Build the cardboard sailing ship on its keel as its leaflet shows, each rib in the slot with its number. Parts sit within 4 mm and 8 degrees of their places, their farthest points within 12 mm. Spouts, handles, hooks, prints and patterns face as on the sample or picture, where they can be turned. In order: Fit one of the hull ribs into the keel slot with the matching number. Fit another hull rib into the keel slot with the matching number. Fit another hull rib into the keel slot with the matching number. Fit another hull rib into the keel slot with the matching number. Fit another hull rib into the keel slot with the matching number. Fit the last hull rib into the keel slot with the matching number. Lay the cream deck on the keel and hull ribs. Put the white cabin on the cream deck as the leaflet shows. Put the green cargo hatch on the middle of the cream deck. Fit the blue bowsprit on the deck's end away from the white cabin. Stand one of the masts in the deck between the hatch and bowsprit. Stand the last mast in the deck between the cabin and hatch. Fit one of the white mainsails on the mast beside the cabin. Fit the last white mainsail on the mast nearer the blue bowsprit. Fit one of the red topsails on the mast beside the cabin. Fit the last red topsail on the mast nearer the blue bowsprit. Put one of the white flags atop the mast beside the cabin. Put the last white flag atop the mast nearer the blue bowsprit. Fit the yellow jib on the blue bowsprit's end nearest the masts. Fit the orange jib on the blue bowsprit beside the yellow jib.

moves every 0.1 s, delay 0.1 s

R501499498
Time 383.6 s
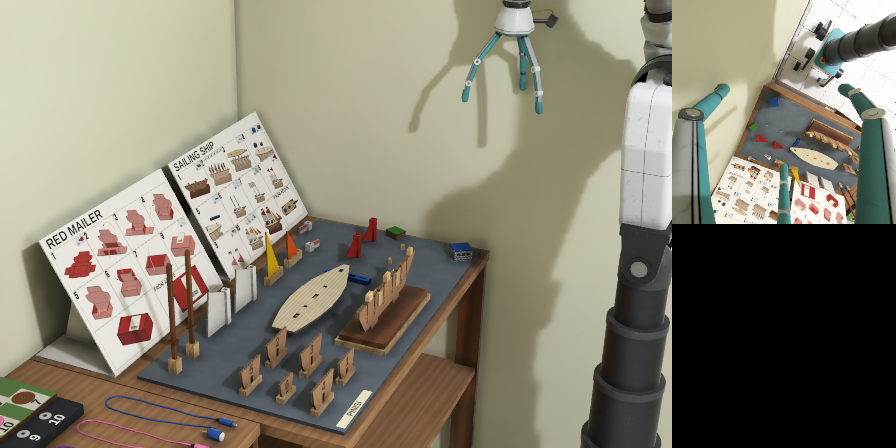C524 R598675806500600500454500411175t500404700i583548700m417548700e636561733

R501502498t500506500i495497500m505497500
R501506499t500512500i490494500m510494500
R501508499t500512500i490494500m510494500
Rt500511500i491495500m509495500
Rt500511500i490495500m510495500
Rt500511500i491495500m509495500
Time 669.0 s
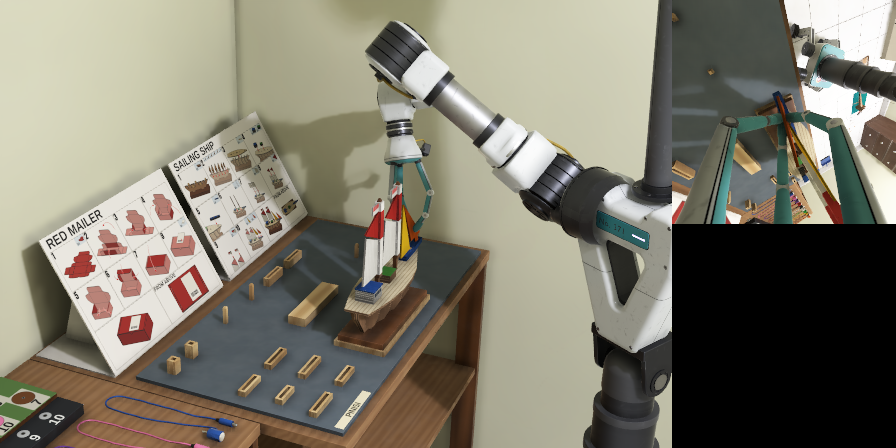C524 R545743780513591460525458413000t500494698i506505699m495500699e533630729

R502499500503500507500
R505499498504500510500
R508499497505500512500
R510500496506500513500
R510500496506500512500
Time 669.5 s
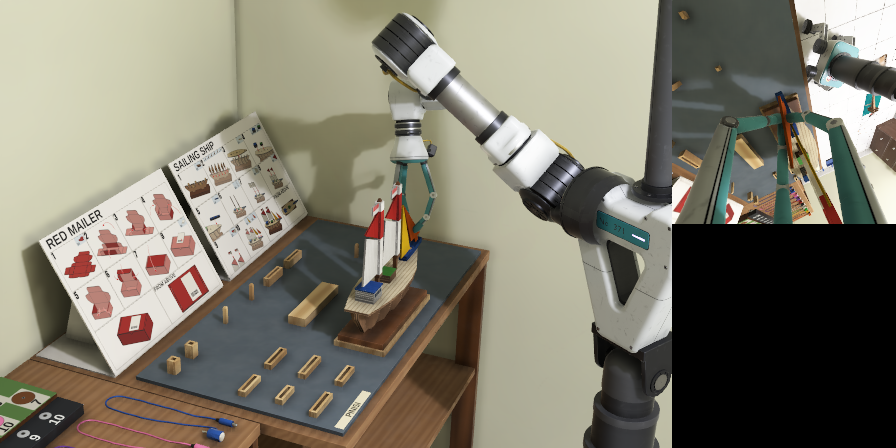C524 R546743780503593464529465411000t500494698i506505699m495500699e536626728

R509501496505500510500
R507501497
hold
hold
hold
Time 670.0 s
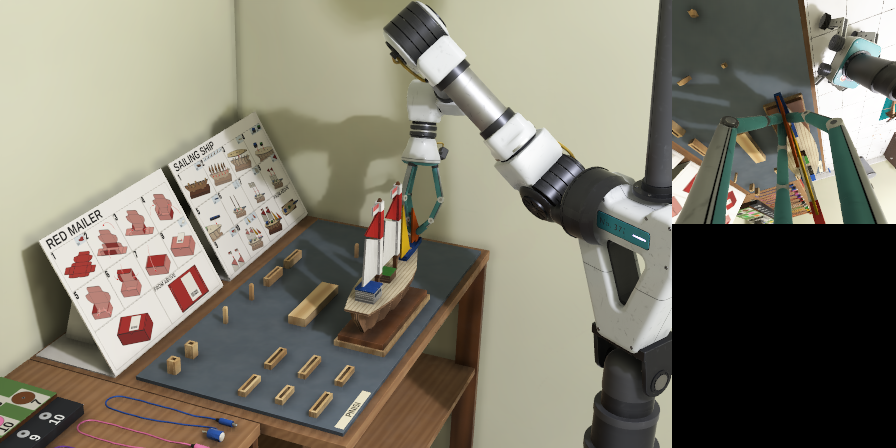C524 R547744780493595469532473409000t500494698i506505699m495500699e541621727

hold
R502501500500500501500t500518492i476481486m525489488
R502503499t500519492i475481486
R502504499m526488487
R502505499
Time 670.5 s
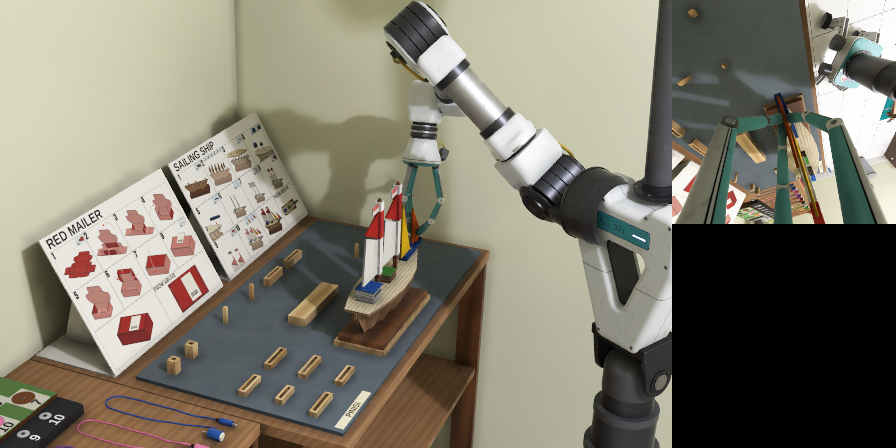C524 R547744779492595469532473409000t500495698i506505699m495500699e541621727

R502504500
R502504500
hold
hold
hold
R501500499
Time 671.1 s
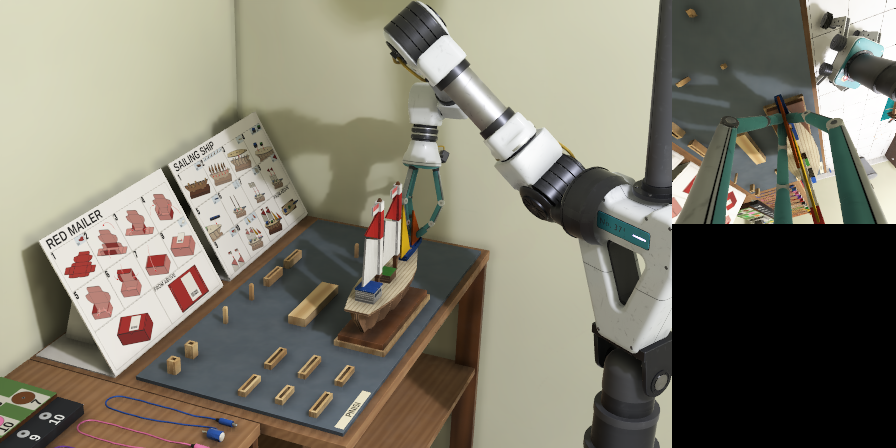C524 R547745780492595469532474409000t500495698i506505699m495500699e541621728

R501498499t500514494i481485490m520491491
Rt500505498i493495497m507497497
Rt500499500i500501500m499500500
Rt500499500i501501500m499501500
Rt500499500i501500500m499501500
Rt500498500i501500500m498501500
Rt500495500i505502500m495504500
Rt500495500m494506500
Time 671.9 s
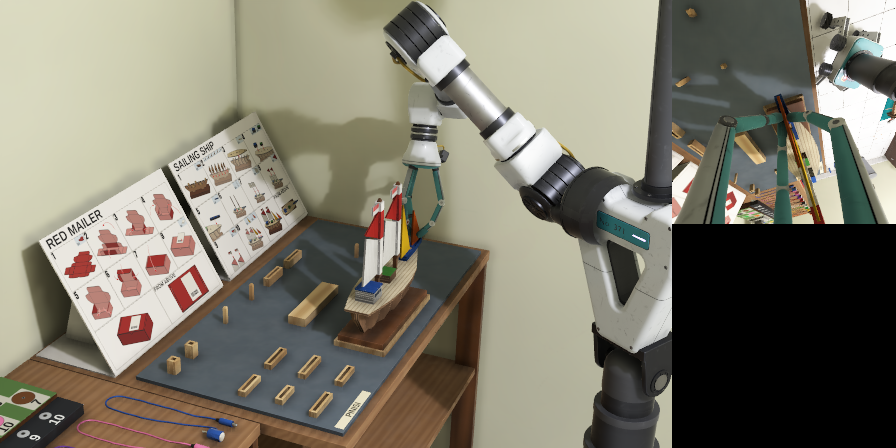C524 R547745779492595469532473409005t500492699i508507700m492501699e541621728

Rt500496501i504501500
Rt500498501m499503501
R502497500i500499500
R502490500t500499500
R502481500t500497500i502501500m498502500
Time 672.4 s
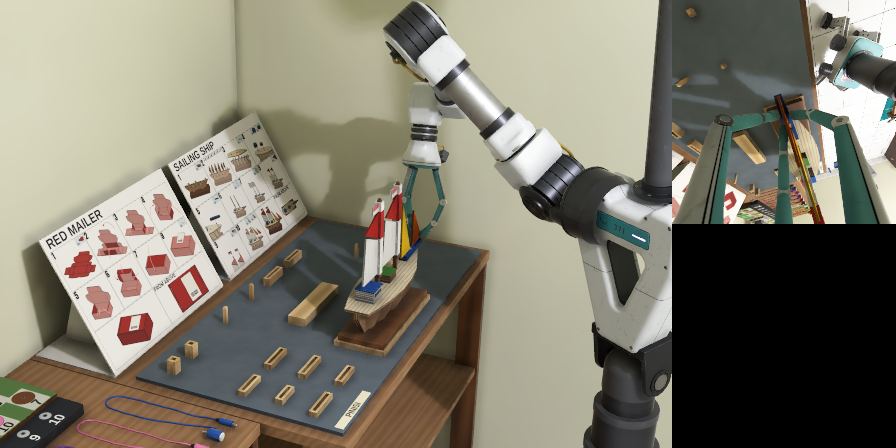C524 R547745779492595469532473409017t500486700i513508700m487507700e541621728

R501465502t500492500i507504500m493504500e505492490
R501452505t500487500i511506500m489507500e507490488
R499444513t500484500i514508500m486508500e508491493
R498444523t500483500i515508500m485509500e506495503
R496450534t500487500i512507500m488507500e505499517
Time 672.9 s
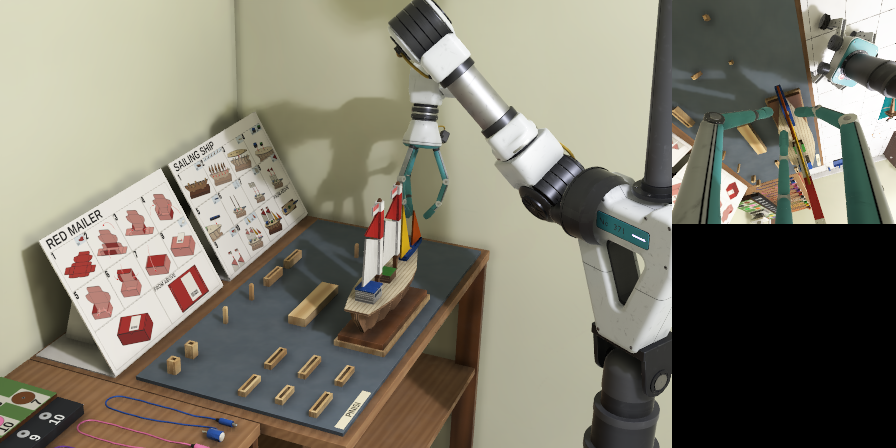C524 R547731781492595470532474409043t500471700i524514700m476514700e543617722

R495458540e505504528
R495471537e502507530
R496483529e496513525
R498492517e493512517
hold
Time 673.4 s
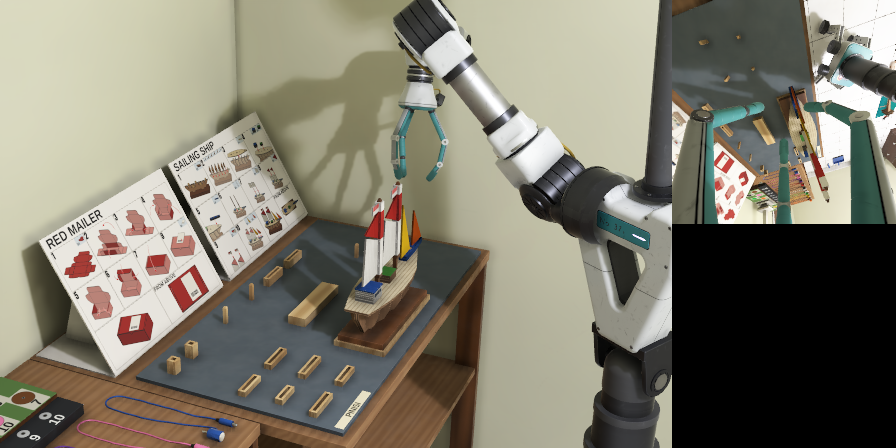C524 R545716795492595469532473409070t500459700i536521700m464521700e545618729

hold
hold
hold
hold
hold
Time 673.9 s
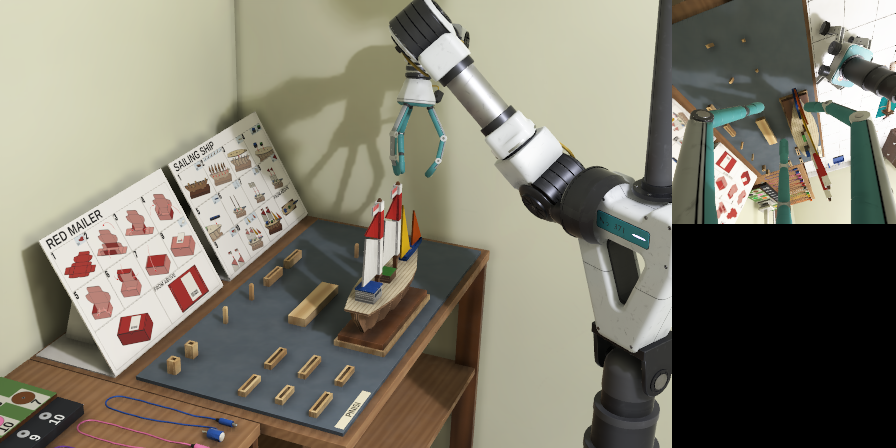C524 R544716797492595469532473409070t500459700i536521700m464521700e544619731

hold
hold
hold
hold
hold
